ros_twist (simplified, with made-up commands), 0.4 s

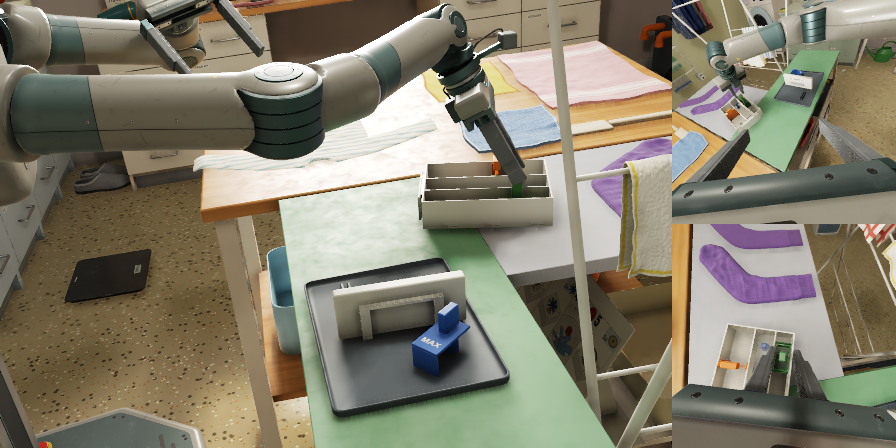R 864 -294 96, 39 -21 -90, -48 -88 -1, 34. L 472 -21 289, 35 -70 -62, -92 -37 -10, 128. Camera 281 -1240 627, 24 84 -48, 94 -33 -11

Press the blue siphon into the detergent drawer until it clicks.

right_twist: {linear: {x: -0.089, y: -0.092, z: 0.017}, angular: {x: 0.00, y: 0.00, z: 0.35}}
right_gripper: {position: 0.034}
left_twist: {linear: {x: 0.000, y: 0.001, z: 0.000}, angular: {x: 0.00, y: 0.00, z: 0.00}}
left_gripper: {position: 0.128}
